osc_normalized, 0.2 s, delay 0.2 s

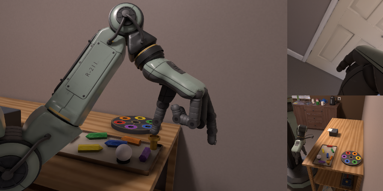R 515 -309 952, 8 -5 -100, 15 -99 6, 76, tips 20 -10 148, 19 117 150, 8 53 90, -13 49 80. Base. Camera 104 -469 1098, 82 54 -16, 56 -83 7

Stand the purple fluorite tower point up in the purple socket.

[0.054, 0.086, -0.035, 0.012, -0.016, 0.023, 0.11, 0.001, 0.043, 0.003, 0.002, -0.041, 0.000, 0.000, 0.000, 0.000, 0.000, 0.000, 0.000, 0.000, 0.000, 0.000]
